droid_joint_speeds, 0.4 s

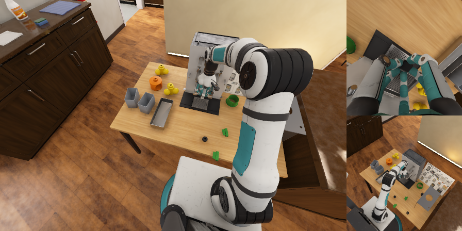R joints -18 32 90 1 63 -56, 592 175 190, -10 -1 -99, 30 95 -4, 20, tips 0 -18 145, 23 -8 147, 11 14 145, -12 14 145, -18 -4 145. Torso joints 604. Base. Head 16 58. Camera 9 207 815, 51 14 -85, 28 -96 0

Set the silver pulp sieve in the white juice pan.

[0.02, 0.07, -0.11, 0.00, 0.04, -0.01, 0.97, 0.000, 0.000, 0.000, 0.000, 0.000, 0.000, 0.000, 0.000, 0.000, 0.003, 0.003, 0.000, 0.000, -0.003, 0.000, 0.000, 0.000, 0.000, 0.000, 0.00, 0.00]
